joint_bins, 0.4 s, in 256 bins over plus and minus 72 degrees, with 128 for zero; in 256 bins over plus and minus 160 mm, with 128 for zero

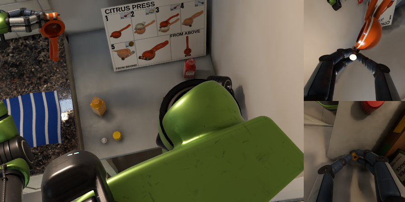R joints 67 -8 92 -36 -97 -69, 147 -523 27, 3 -2 -100, 100 4 3, 8, tips 0 -14 145, 12 11 146, -12 12 146. L joints -14 43 78 48 -79 -124, 655 -138 507, -32 -92 -24, 87 -18 -45, 5, tips 0 12 145, 12 -11 145, -12 -9 146. Torso joints 819. Base. Camera 8 -57 1347, 26 -20 -94, -61 -79 0

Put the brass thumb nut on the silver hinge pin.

121 120 146 128 115 127 0 128 129 128 128 128 128 128 128 128 128 128 128 128 128 128 0 128 128 128 128 128 128 128 128 128 128 128 128 128
